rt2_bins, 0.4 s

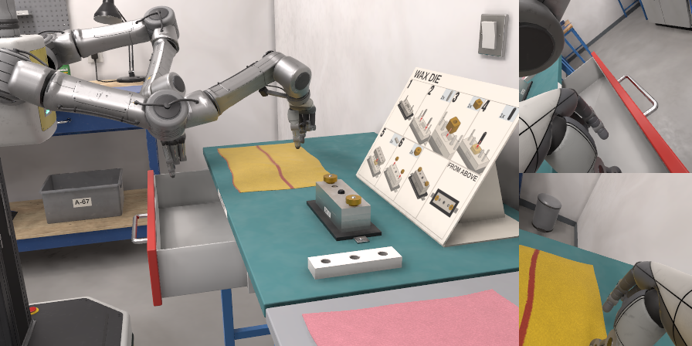R 832 -153 892, 0 0 -100, 51 86 0, 24, tips 14 23 134, 16 79 135, 7 47 80, -11 43 71. L 459 -184 854, 0 1 -100, 0 100 1, 25, tips 14 -22 134, 16 -79 136, 7 -47 80, -11 -44 71. Base. Camera 443 -1593 1278, 17 94 -31, 98 -19 -4

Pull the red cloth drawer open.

0 128 128 128 128 128 128 196 128 128 128 128 128 128 128 128 128 128 128 128 113 125 87 128 128 128 195 128 128 128 128 128 128 128 128 128 128 128 128 128 128 128
